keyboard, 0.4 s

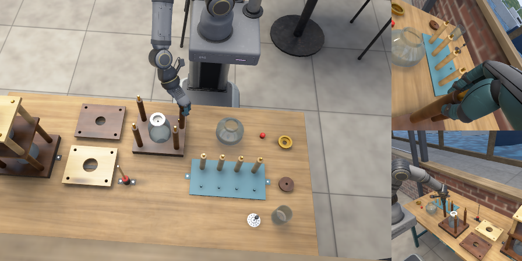R -19 991 581, 0 100 0, 59 0 -80, 16, tips 12 23 105, 17 51 106, 4 52 105. Base. Camera 1206, 2 90 45, 100 -3 0

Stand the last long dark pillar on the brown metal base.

> a10 f7 w25 x15
